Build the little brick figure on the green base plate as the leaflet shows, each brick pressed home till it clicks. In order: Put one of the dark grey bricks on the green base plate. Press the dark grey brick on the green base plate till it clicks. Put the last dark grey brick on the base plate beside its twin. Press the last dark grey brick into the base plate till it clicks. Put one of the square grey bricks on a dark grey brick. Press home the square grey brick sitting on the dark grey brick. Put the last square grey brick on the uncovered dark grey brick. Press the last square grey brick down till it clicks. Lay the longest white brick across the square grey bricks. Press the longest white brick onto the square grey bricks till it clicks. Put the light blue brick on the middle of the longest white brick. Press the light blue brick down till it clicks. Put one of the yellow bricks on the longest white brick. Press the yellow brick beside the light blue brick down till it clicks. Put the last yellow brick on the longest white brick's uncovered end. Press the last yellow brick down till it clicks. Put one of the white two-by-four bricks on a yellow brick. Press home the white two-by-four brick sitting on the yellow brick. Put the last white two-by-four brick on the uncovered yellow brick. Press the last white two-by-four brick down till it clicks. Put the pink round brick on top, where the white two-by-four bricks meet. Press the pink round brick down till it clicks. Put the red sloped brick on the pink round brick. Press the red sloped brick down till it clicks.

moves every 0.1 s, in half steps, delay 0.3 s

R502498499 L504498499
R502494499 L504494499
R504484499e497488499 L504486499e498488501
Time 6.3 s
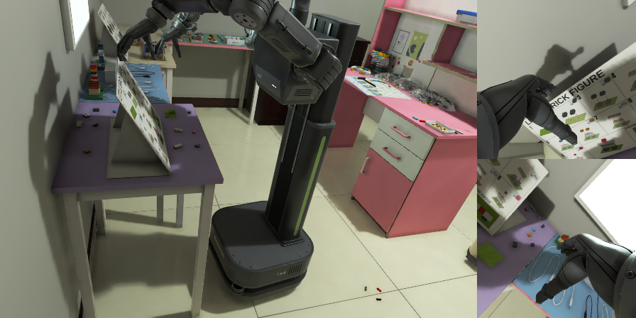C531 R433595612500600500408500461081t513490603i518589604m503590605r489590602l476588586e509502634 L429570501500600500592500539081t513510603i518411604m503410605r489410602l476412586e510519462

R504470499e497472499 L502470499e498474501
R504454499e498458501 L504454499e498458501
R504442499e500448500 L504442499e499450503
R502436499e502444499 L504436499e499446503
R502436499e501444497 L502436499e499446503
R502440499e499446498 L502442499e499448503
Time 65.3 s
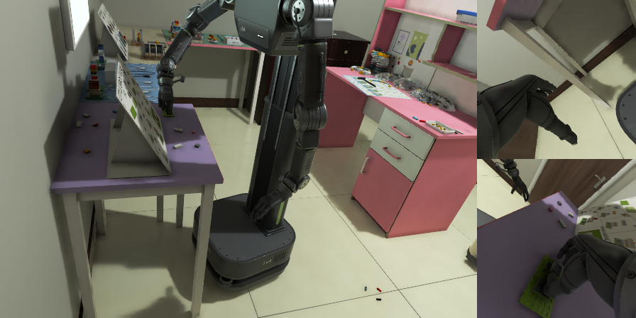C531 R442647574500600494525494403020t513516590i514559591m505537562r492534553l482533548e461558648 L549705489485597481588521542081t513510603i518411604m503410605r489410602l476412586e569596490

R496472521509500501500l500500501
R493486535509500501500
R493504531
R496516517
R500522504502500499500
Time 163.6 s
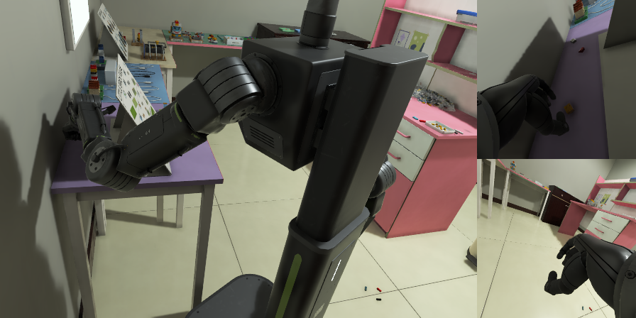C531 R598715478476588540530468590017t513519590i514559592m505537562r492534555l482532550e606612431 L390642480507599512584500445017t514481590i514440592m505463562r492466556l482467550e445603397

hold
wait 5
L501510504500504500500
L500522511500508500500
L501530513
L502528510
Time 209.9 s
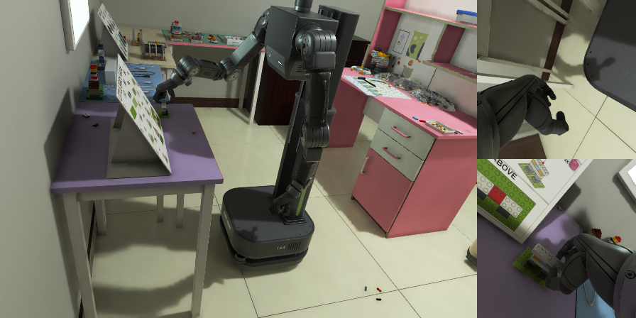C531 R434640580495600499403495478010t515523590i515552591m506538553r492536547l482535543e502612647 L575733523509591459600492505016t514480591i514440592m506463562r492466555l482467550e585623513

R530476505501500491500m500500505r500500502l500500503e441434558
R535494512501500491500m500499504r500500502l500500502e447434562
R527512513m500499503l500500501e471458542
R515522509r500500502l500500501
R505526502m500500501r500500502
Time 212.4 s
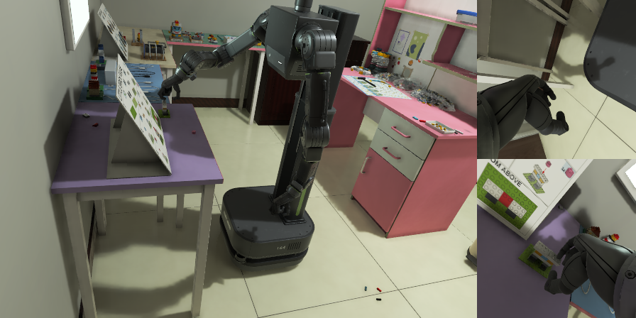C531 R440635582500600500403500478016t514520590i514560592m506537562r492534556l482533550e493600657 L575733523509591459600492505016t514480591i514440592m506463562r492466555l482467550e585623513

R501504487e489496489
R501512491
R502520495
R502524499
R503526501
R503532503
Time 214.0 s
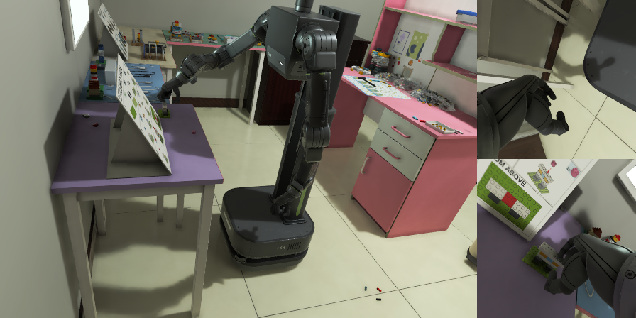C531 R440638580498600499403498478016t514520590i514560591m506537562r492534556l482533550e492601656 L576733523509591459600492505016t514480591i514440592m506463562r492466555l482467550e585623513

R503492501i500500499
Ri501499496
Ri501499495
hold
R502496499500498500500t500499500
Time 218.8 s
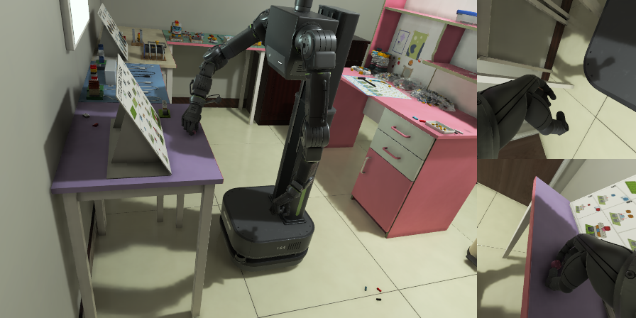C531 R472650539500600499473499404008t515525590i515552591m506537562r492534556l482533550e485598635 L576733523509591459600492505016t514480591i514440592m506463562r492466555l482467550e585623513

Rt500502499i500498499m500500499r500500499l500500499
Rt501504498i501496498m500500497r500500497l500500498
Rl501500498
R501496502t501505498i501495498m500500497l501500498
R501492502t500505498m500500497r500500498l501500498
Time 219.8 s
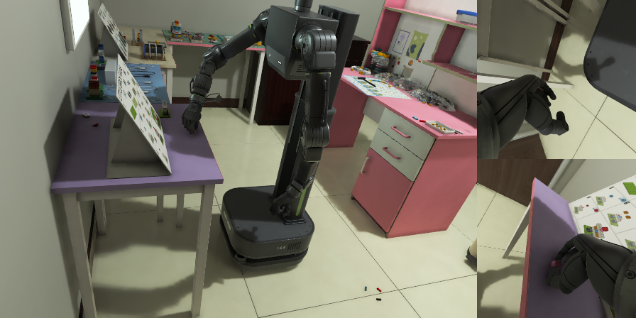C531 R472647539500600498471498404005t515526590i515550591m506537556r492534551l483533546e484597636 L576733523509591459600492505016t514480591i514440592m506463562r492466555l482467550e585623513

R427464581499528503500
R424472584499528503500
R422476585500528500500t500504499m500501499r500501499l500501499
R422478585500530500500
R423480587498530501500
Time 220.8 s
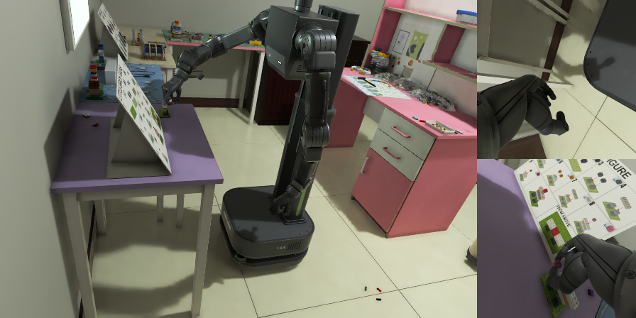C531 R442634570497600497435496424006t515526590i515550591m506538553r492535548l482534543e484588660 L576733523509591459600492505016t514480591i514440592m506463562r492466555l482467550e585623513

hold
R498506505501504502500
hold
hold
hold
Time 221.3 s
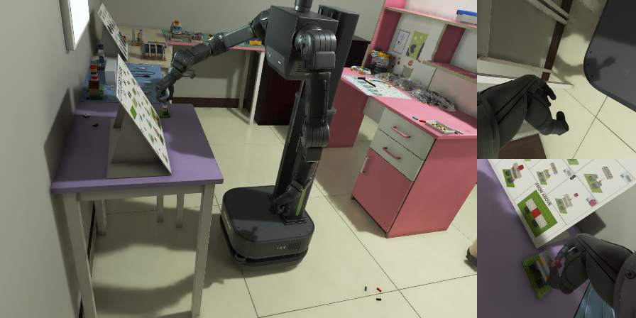C531 R435636577497600496427495431006t515526590i515550591m506538553r491535547l482535543e485588663 L575733523509591459600492505016t514480591i514440592m506463562r492466555l482467550e585623513

hold
hold
R501498497
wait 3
R506500500501492502500
R508502499501486502500
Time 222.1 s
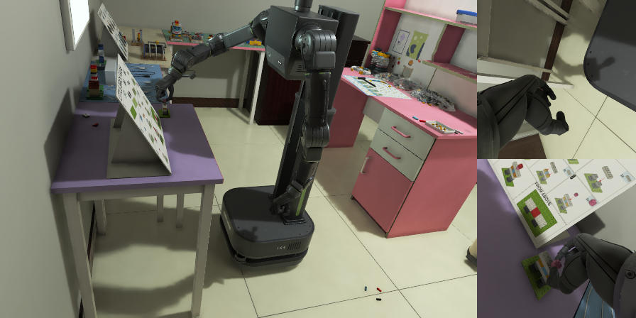C531 R435636577496600496427495432006t515526590i515550591m506538553r491535547l482535543e485588663 L575733523509591459600492505016t514480591i514440592m506463562r492466555l482467550e585623513

R506504500
hold
R500504500
R500504500
R499504498
hold
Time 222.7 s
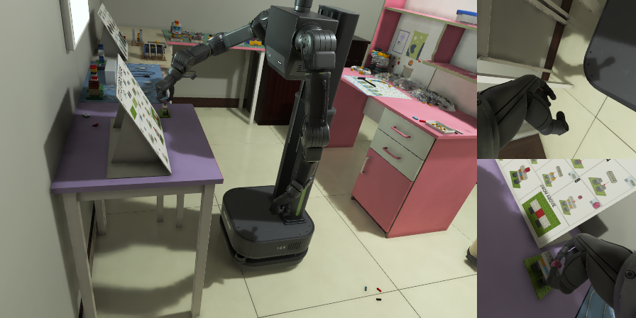C531 R436637577496600496432494427006t515526590i515550591m506538553r491535547l482535543e485588663 L575733523509591459600492505016t514480591i514440592m506463562r492466555l482467550e585623513

hold
hold
R501502502
hold
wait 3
R502500499t500502499i500497499
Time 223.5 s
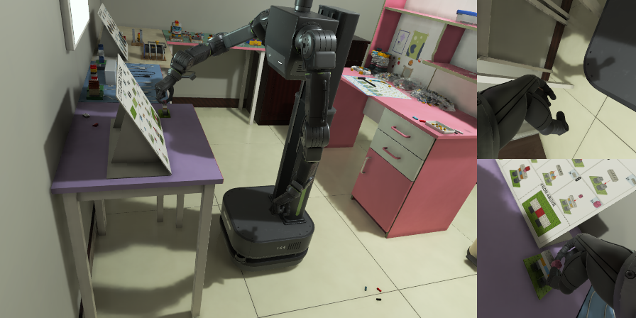C531 R436637577496600496432494427006t514526590i515550591m506538553r491535547l482535543e485588663 L576733523509591459600492505016t514480591i514440592m506463562r492466555l482467550e585623513

R502498499t500500501i500499500
Rt500499500i500501500
Rt500498500i500502500
R500498500t500498500i500503500
R502494499502498499500t500497500i500503500
R503480501t499495500i499507500m500499503r500499503l500500502
R506468504503500497500t500496500m500500505l500499503
R516472517507500495500t500498500m500500505r500499506l501498505
R524484527508500493500m500500505l500499503
R520502524m500499504l500500503
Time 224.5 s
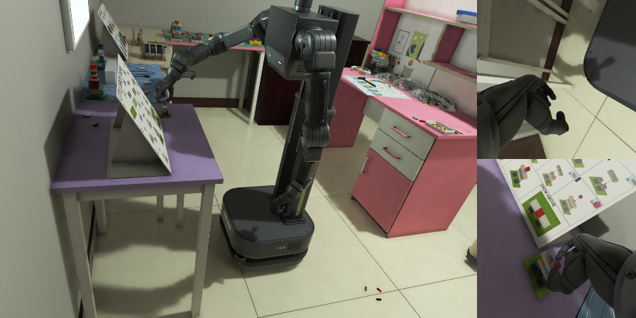C531 R436636576496600497432495427013t514522590i515555591m506538554r491535548l482535543e485588663 L575733523509591459600492505016t514480591i514440592m506463562r492466555l482467550e585623513

R512514514m500499503r500500502l500500502
R504522505r500500502
R501524502m500500501
R501528502l501500501
R501530504
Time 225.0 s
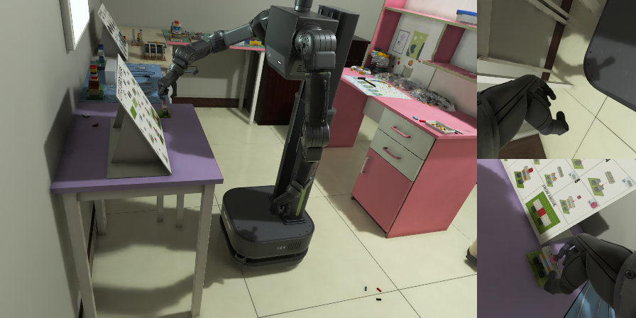C531 R439635581500600501432500427016t514519590i514559591m506536561r491534554l482533549e485586666 L576733523509591458600492505016t514480591i514440592m506463562r492466555l482467550e585623513

R504532505i499501503
R505532507i499501505
R507526506i499502507
R507520506
R509510505i499503508
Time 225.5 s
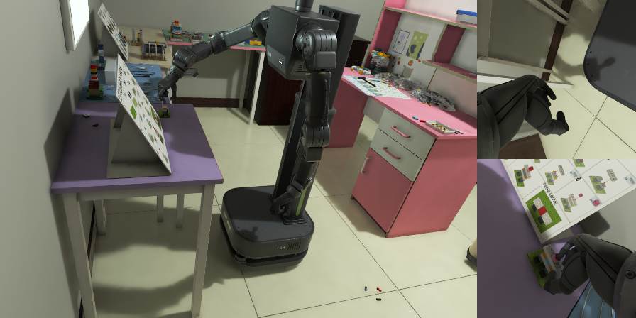C531 R438636580498600499432498427016t514519590i515558587m506536562r491534555l482533550e486587666 L576733523509591458600492505016t514480591i514440592m506463562r492466555l482467550e585623513

R509502505
R506492504i499502507
R505484502
R503484501
Ri500499500
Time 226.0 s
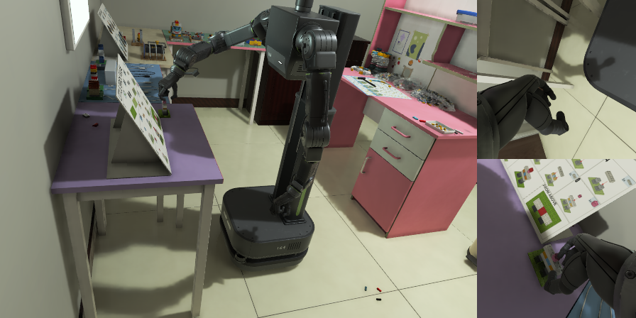C531 R440635581499600499432498427017t514519590i514561593m506536562r491534555l482533550e486586667 L576733523509591459600492505016t514480591i514440592m506463562r492466555l482467550e585623513

Ri501498496
hold
hold
Ri500500498
R502484506499500498500i500500499
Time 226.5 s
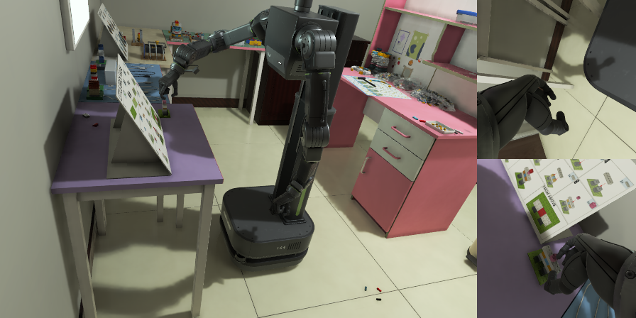C531 R440633581500600501432500427016t514519590i514560594m506536562r491534555l482533550e486585667 L575733523509591459600492505016t514480591i514440592m506463562r492466555l482467550e585623513

R502456516497500497500e497474520
R502428536494500496500e501456540
R500408560493498492500
R503402577492498490500
R505400587492498490500
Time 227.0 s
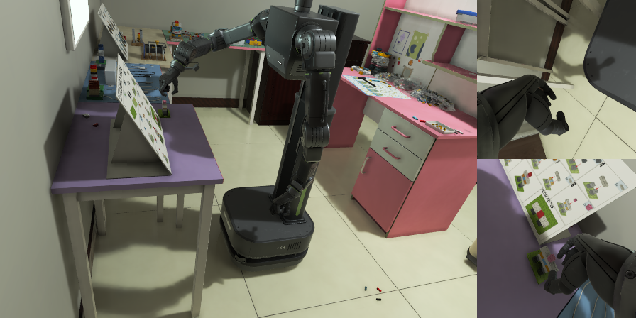C531 R440627583501600499432500427016t514520590i514559591m506536562r491534555l482533550e486582670 L575733523509591459600492505016t514480591i514440592m506463562r492466555l482467550e585623513

R506398590490498491500
R509400591490498491500
R507400592492498490500
R507402592492498490500
R507402592492496490500
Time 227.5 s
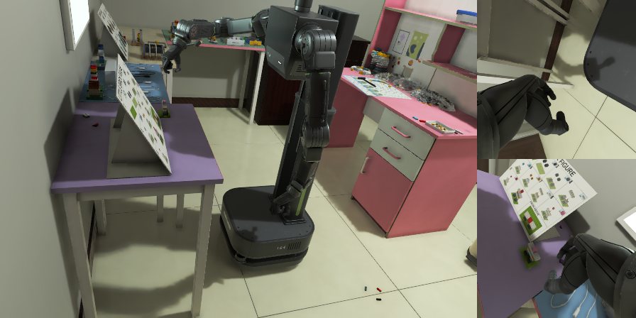C531 R440606601507599493433499426016t514520590i514559591m506537562r491534555l482533550e492569685 L575733523509591458600492505016t514480591i514440592m506463562r492466555l482467550e585623513

R508402594492496490500
R506404595492494490500
R505406597492494490500
R505414588492492490500
R504426574493492492500
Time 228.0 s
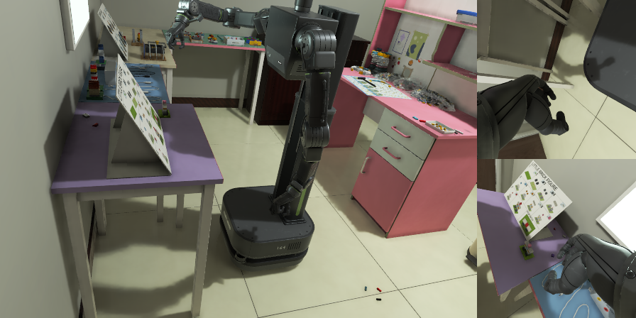C531 R442586621514598487435499424016t514520590i514559591m506537562r491534555l482533550e502558696 L575733523509590458600492505016t514480591i514440592m506463562r492466555l482467550e585623513

R503446551
R502468527
hold
hold
hold
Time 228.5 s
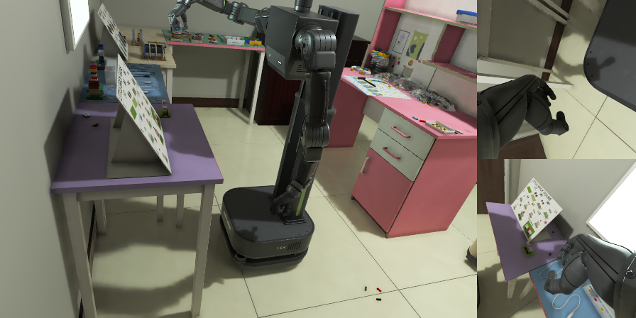C531 R442572635519597483438499422016t514520590i514559591m506537562r491534555l482533550e506553699 L575733523509590458600492505016t514480591i514440592m506463562r492466555l482467550e585623513

hold
B502500503
B509500514
B520499528
B530499543
B538500555
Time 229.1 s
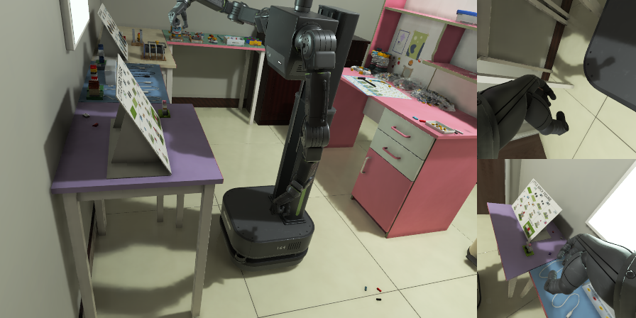C531 R441571635519597483439499421016t514520590i514559591m506537562r491534555l482533550e503553697 L575733523509590458600492505016t514480591i514440592m506463562r492466555l482467550e585623513

B545501564
B549501570
B551500573
B550500572
B547501568
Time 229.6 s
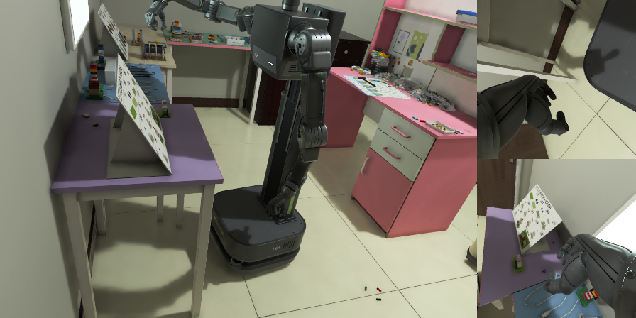C531 R416571602522597487455499411016t514520590i514559591m506537562r491534555l482533550e462553673 L569733519517590461597492524016t514480591i514440592m506463562r492466555l482467550e580623510

B542501562
B536500552
B527500540
B517500525
B507500511
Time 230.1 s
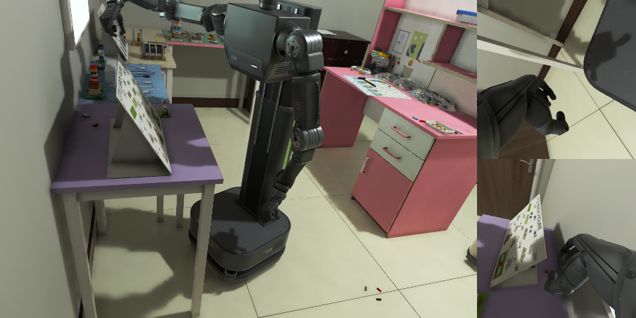C531 R394571553525597494478499402016t514520590i514559591m506537562r491534555l482533550e422553635 L563733510526591467588492548016t514480591i514440592m506463562r492466555l482467550e576623505

hold
hold
hold
hold
R497528499503498501500
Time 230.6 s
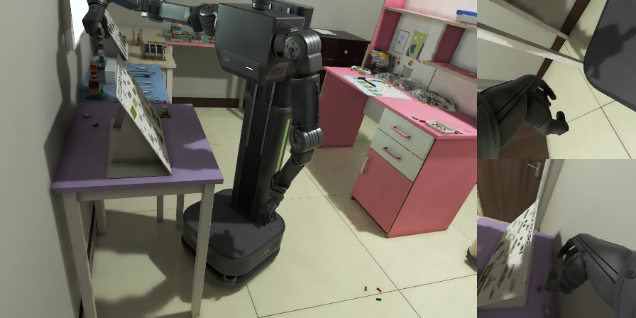C531 R391571541525597495484499401016t514520590i514559591m506537562r491534555l482533550e416553627 L562733508528590468584492553016t514480591i514440592m506463562r492466555l482467550e576623504

R495556504504496505500
R489586511507496508500
R484604515512494513500
R481614516512490514500
R481616516509484516500
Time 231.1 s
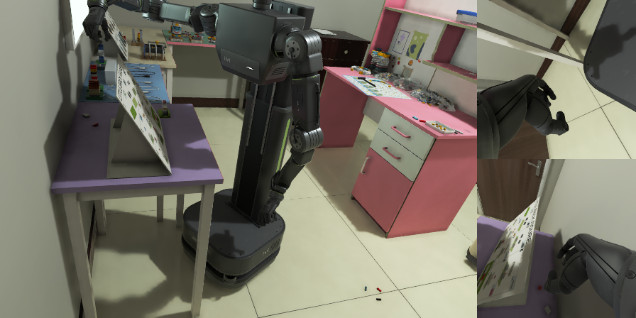C531 R390577541524597497486500401016t514520590i514559591m506537562r491534555l482533550e416554628 L562733508528591468584492553016t514480591i514440592m506463562r492466555l482467550e575623504

R483616516503478514500
R484618515500474511500
R486618508497476510500
R487618499497482508500
R489616483494494507500
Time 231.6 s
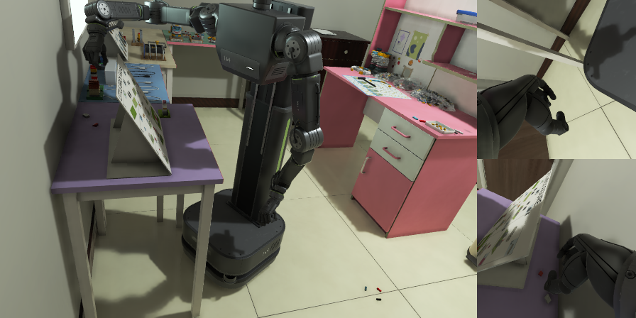C531 R385601544515599504496505400016t514520590i514559591m506537562r491534555l482533550e416558628 L562733508528590468584492553016t514480591i514440592m506463562r492466555l482467550e575623504

R491612467495506504500
R494604453494520502500e491550461
R494592442496530495500
R491570441495534487500
R490550448496532480500
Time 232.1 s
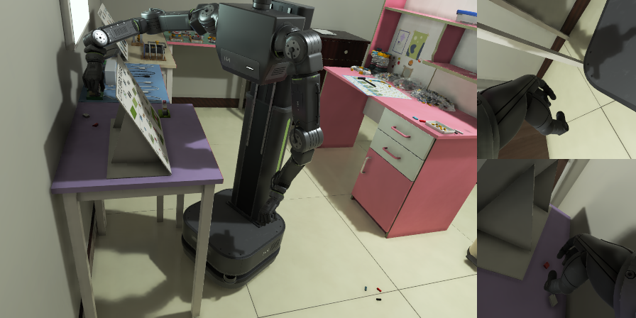C531 R382627542511599502503502400016t514520590i514559591m506537562r491534555l482533550e415568622 L562733508528590468584492553016t514480591i514440592m506463562r492466555l482467550e575623504

R491542463496524478500
R495542476495514483500
R497532488496506489500
hold
hold
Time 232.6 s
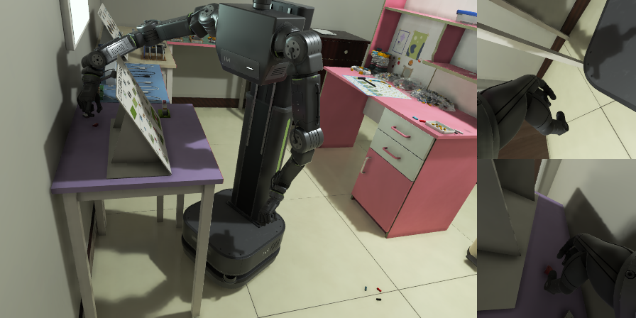C531 R380641531522597496483500402016t514520590i514559591m506537562r491534555l482533550e414577612 L562733508528591468584492553016t514480591i514440592m506463562r492466555l482467550e576623504

hold
hold
R503508501
R504516500501498502500
R505524502
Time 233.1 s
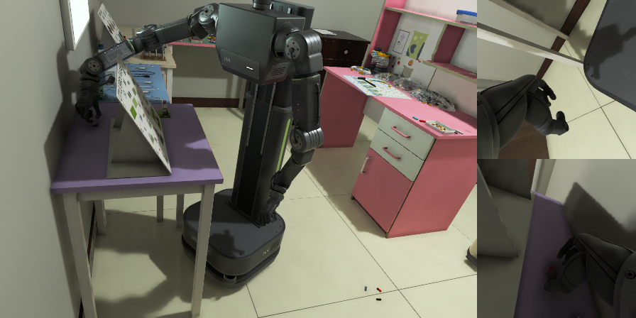C531 R380644530525597494481499402016t514520590i514559591m506537562r491534555l482533550e414579611 L562733508528590468584492553016t514480591i514440592m506463562r492466555l482467550e576623504

R505524502
R503522503
R503516501
R502510499
hold
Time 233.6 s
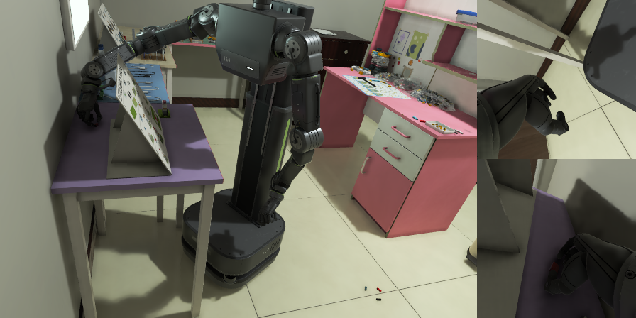C531 R380649530525597495482499402016t514520590i514559591m506537562r491534555l482533550e415581609 L562733508528591468584492553016t514480591i514440592m506463562r492466555l482467550e576623504

hold
Rt500499500
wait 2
Rt500505500i500495500
hold
Ri500495500
Ri500495500
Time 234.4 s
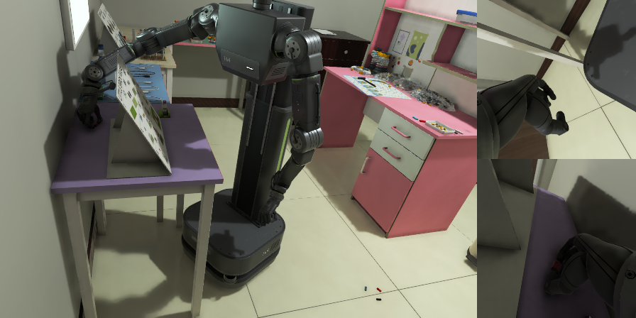C531 R380650530525597495482499402017t514519590i514559591m506537562r491534555l482533550e415582609 L562733508528590468584492553016t514480591i514440592m506463562r492466555l482467550e576623504

Rt500502500i500495500
Ri500495500
Rt500503500i500495500
Rt500500499i500499499
Rt501503499i501497498m500500498r500500498l500500499
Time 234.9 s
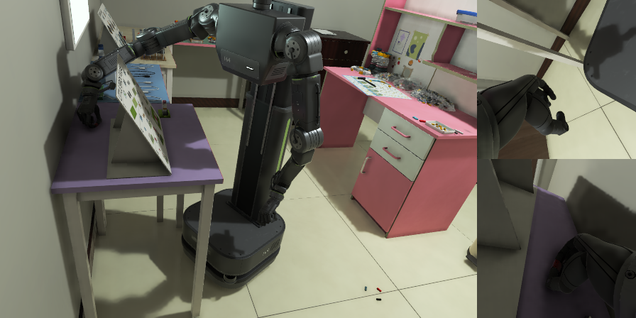C531 R380650530525597495482499402007t514524590i515551592m506536562r491534555l482533550e415582609 L562733508528590468584492553016t514480591i514440592m506463562r492466555l482467550e576623504

Rt501504498i501496497m500500497l500500498
R503496501t501505499i501495498r500500497
R503490501m500500497l501500498
R503472501r500500498l501500498
R502446499500502500500t500505498m500500497r500500498
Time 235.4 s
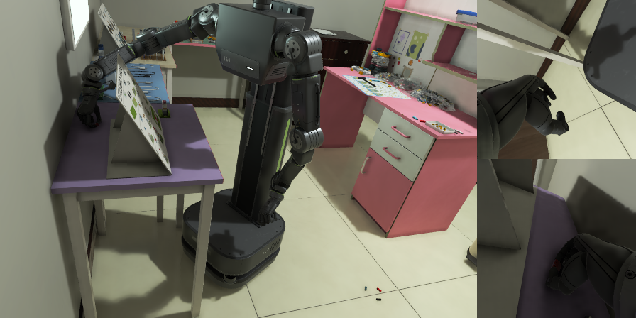C531 R380650530525597495482499402006t515525590i515550591m506537559r491534553l482533548e415582609 L562733508528590468584492553016t514480591i514440592m506463562r492466555l482467550e576623504

R503418490500504500500t500504498r500500498l500500498
R502398478500508500500t499502499i500497499m500500497r500500498
R503390460t500503499m500501499r500501498l500501499e483454500
R505390444500502500500i501496498e482466481
R512394433497492499500i501495497l500501499e479474463
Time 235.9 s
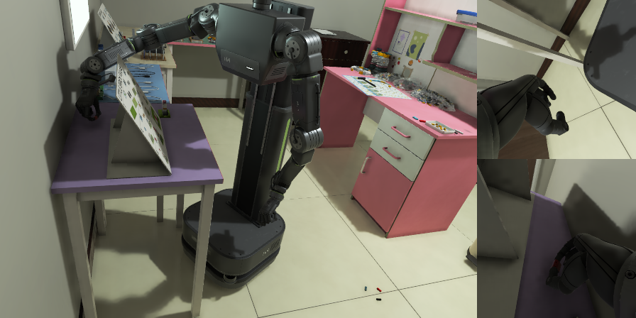C531 R380639529525597494480499402006t515525590i515550592m506537556r492534550l482533545e414577612 L562733508528590468584492553016t514480591i514440592m506463562r492466555l482467550e576623504

R517396429497484499500i501496498m500500499r500501499
R517394431497484499500t500502499i500497498m500499500r500501500
R520392436498496501500i500497499m500500501l500500501
R517398446498512501500m500500502r500500501
R518412458498528501500r500500501
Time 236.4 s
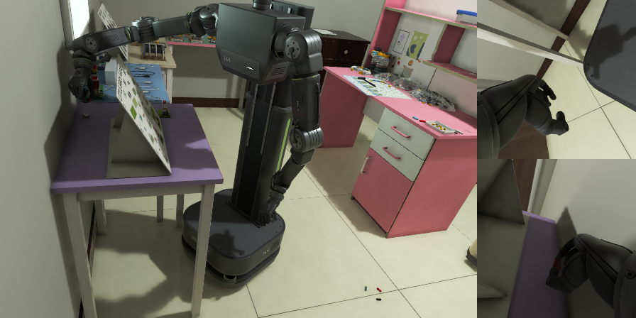C531 R382616515525597495485498401006t515525590i515550592m506537555r492535549l482534544e409571605 L562733508528590468584492553016t514480591i514440592m506463562r492466555l482467550e575623504

R512428471498538501500
R509440479500542500500i501496498
R509448484499544498500t500503499
R509452484499544498500i501495498m500500499r500500499
R510448481500544500500t500504498i501495497m500500498l500500499
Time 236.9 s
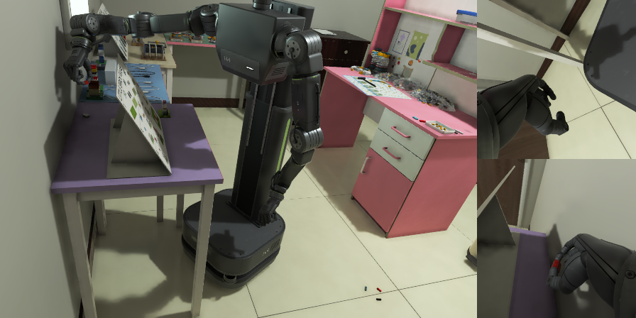C531 R385598506523597490467498406006t515525590i515550592m506537556r492535550l482534545e407566602 L562733508528590468584492553016t514480591i514440592m506463562r492466555l482467550e575623504

R509440475502544499500r500501498
R511428463502540499500m500500498l500501498
R510416451502532499500r500501498e487468441
R508416451500528500500m500501498e488462438
R505426464500532500500t500503499i500496498m500500499e490452454
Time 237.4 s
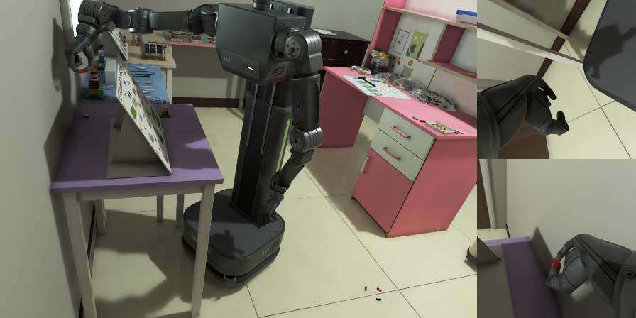C531 R386586501520597483439499421006t515526590i515550592m506537554r492536548l482535544e406562599 L562733508528590468584492553016t514480591i514440592m506463562r492466555l482467550e575623504

R503446480500530500500t500501500i500497499m500500501r500499501l501499501e494460470
R501470493499520503500m500499503r500499502l501499502
Rr500499503
Rt500502499m500500502
R503498501500500500500
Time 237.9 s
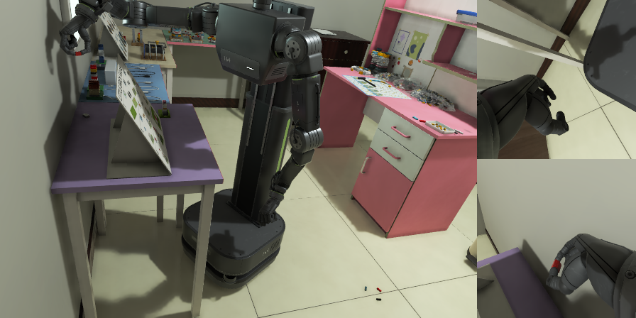C531 R387572494516597480423499436006t515525591i515550592m506537554r492535548l482534544e404554590 L562733508528591468584492553016t514480591i514440592m506463562r492466555l482467550e575623504

hold
hold
hold
hold
B499501498
B498504493
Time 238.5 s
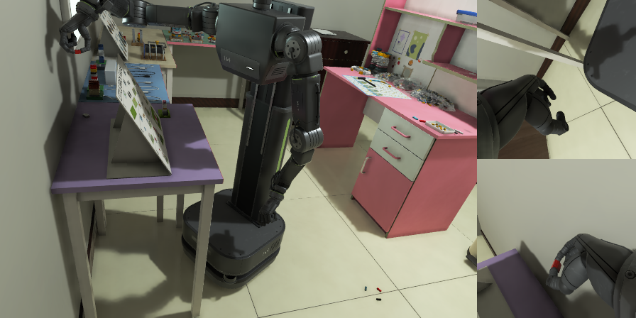C531 R387572494515597479423499436006t515525590i515550592m506537556r492535550l482534545e404554590 L562733508528591468584492553016t514480591i514440592m506463562r492466555l482467550e575623504

B497508485
L503500501 B496513477
B495518469
B494522461
R504498499 B492526454
B491529448
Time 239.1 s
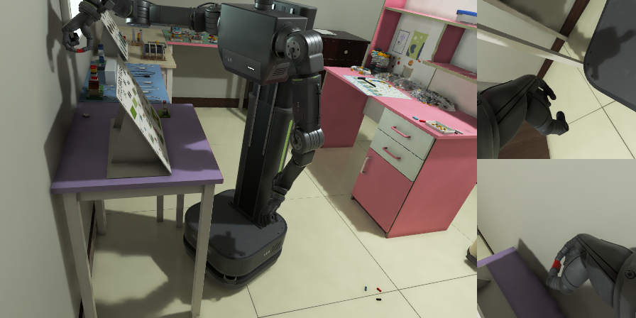C531 R387572500514597479420499440006t515525590i515550592m506537556r492535550l482534545e411554596 L563733505527590467587492548016t514480591i514440592m506463562r492466555l482467550e576623499

B490532441
B490536435
B489539431
B489542427
B488543423
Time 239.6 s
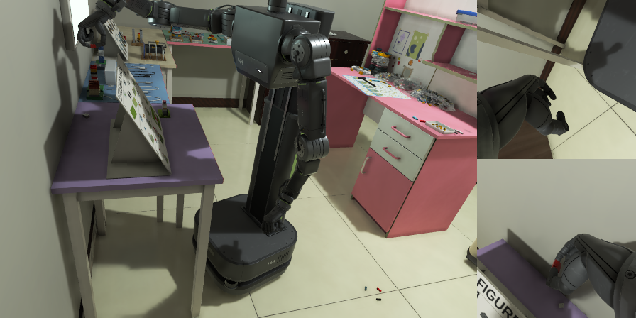C531 R391572520510597476410499457006t515525590i515550592m506537556r492535550l482534545e435554611 L565733492520590462595492531016t514480591i514440592m506463562r492466555l482467550e577623482

B488545420
B488546418
B488547416
B487547415
B487548416
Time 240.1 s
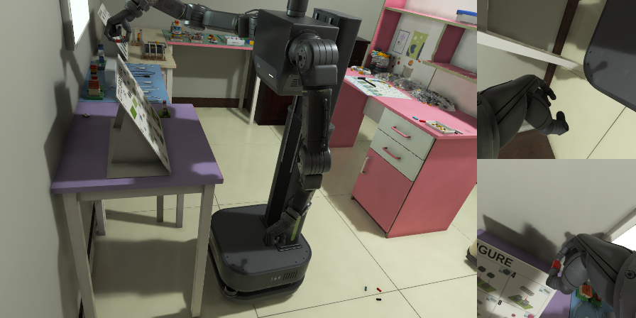C531 R403572545504597475402499481006t515525590i515550592m506537556r492535550l482534545e464554621 L564733474510590459599492506016t514480591i514440592m506463562r492466555l482467550e574623464

B488547417
B488546419
B488544421
B488542425
B489540429
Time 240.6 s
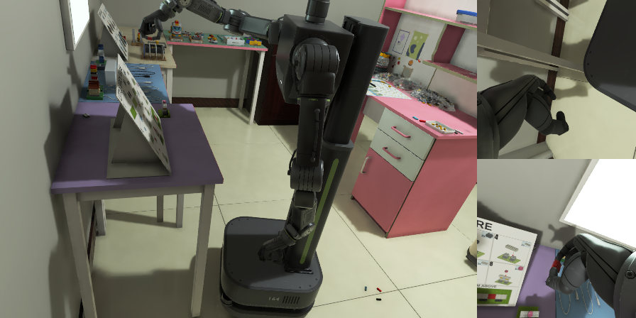C531 R428572573495597475401499515006t515525590i515550592m506537556r492535550l482534545e515554623 L555733451495591458596492472016t514480591i514440592m506463562r492466555l482467550e560623437

B490537434
B491534439
B491531444
B492527451
B493523458
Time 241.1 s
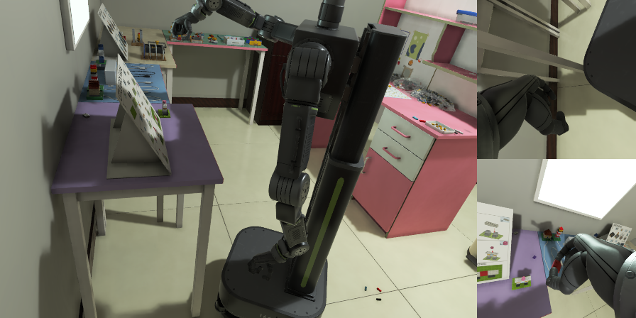C531 R453572587488597477409499541006t515525590i515550592m506537556r492535550l482534545e549554613 L543733437484591461585492448016t514480591i514440592m506463562r492466555l482467550e544623422

B494519466
B495515473
B496511481
B498506489
hold
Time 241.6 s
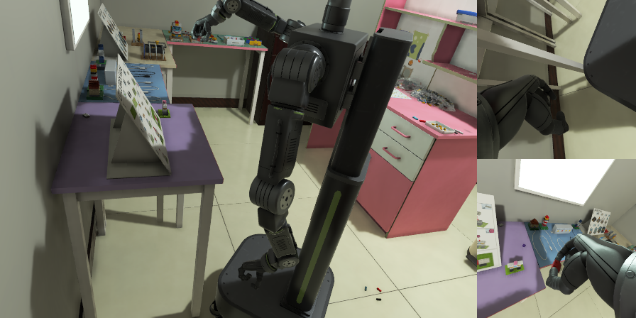C531 R468572593485597479416499554006t515525590i515550592m506537556r492535550l482534545e565554605 L535733430478591463576492435016t514480591i514440592m506463562r492466555l482467550e535623416

hold
hold
hold
hold
R487528490500514500500e493498499
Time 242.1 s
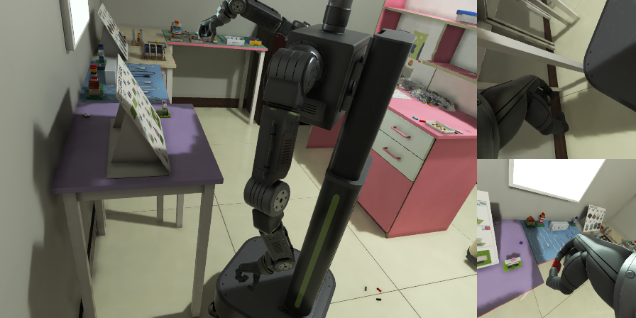C531 R472572594484597480418499557006t515525590i515550592m506537556r492535550l482534545e570554602 L533733429477591464573492433016t514480591i514440592m506463562r492466555l482467550e533623414

R472560483501526502500e474502493
R454588476503538501500e459504489
R441600470503542501500e435516479
R429606464503544501500e414518468
R426606461503544501500t500503499i501496498e406524458
